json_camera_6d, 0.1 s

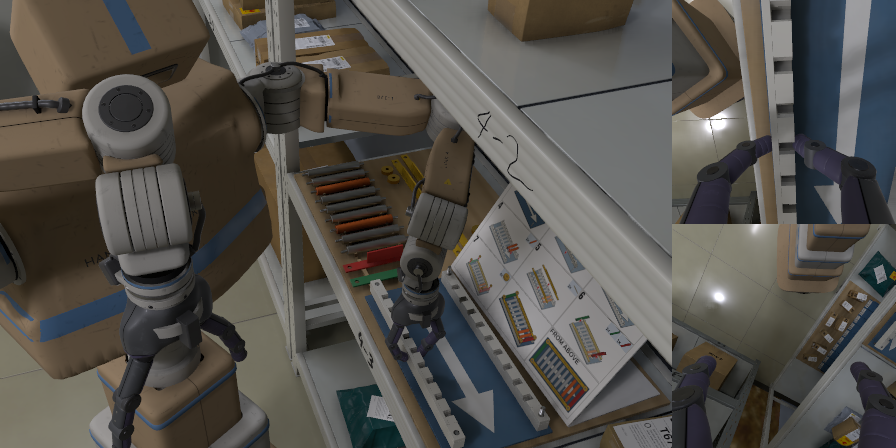R -154 169 725, -1 77 64, 67 -47 57, 126, tips 0 -74 146, 0 74 147. L 137 228 1276, -1 77 64, 95 -19 24, 14, tips 0 15 146, 0 -16 146. Base. Camera 1046, 0 -77 -64
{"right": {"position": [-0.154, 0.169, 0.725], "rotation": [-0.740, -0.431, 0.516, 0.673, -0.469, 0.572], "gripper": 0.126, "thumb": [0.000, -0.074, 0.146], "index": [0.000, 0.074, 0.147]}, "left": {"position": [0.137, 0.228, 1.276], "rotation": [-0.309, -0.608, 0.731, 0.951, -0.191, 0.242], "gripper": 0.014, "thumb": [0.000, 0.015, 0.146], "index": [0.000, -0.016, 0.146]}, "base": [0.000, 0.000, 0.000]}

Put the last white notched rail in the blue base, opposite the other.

{"right": {"position": [-0.154, 0.169, 0.724], "rotation": [-0.740, -0.430, 0.517, 0.673, -0.468, 0.573], "gripper": 0.126, "thumb": [0.000, -0.074, 0.146], "index": [0.000, 0.074, 0.147]}, "left": {"position": [0.137, 0.232, 1.279], "rotation": [-0.309, -0.608, 0.732, 0.951, -0.192, 0.242], "gripper": 0.000, "thumb": [0.000, 0.003, 0.140], "index": [0.000, 0.003, 0.138]}, "base": [0.000, 0.000, 0.000]}
